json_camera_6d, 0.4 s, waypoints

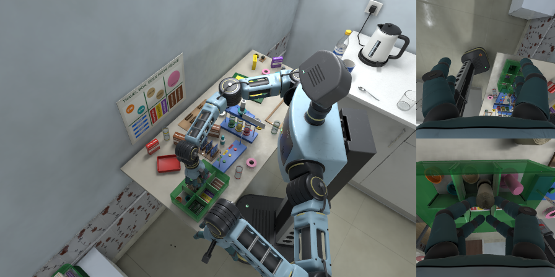R -37 184 1211, 19 62 76, 61 -68 40, 25, tips 19 -21 131, 19 20 131, -19 7 128, -19 -9 129. L 31 311 846, -1 56 83, -88 -39 26, 112, tips 19 66 131, 19 -66 131, -19 -66 131, -19 66 131. Base. Camera 1190, 1 -57 -82
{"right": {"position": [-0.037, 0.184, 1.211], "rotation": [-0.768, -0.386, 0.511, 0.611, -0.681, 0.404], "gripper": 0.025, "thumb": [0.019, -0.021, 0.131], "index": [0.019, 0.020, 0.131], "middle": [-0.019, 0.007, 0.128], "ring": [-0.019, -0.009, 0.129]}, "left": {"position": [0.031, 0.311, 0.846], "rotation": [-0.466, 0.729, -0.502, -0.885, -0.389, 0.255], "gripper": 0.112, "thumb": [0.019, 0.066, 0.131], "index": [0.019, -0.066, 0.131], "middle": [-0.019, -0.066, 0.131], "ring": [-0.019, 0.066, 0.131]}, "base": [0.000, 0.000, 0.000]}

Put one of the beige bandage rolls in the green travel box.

{"right": {"position": [-0.038, 0.190, 1.218], "rotation": [-0.765, -0.391, 0.512, 0.618, -0.671, 0.409], "gripper": 0.011, "thumb": [0.019, -0.016, 0.130], "index": [0.019, 0.012, 0.128], "middle": [-0.019, 0.007, 0.128], "ring": [-0.019, -0.009, 0.129]}, "left": {"position": [0.031, 0.311, 0.846], "rotation": [-0.465, 0.728, -0.503, -0.885, -0.389, 0.256], "gripper": 0.112, "thumb": [0.019, 0.066, 0.131], "index": [0.019, -0.066, 0.131], "middle": [-0.019, -0.066, 0.131], "ring": [-0.019, 0.066, 0.131]}, "base": [0.000, 0.000, 0.000]}
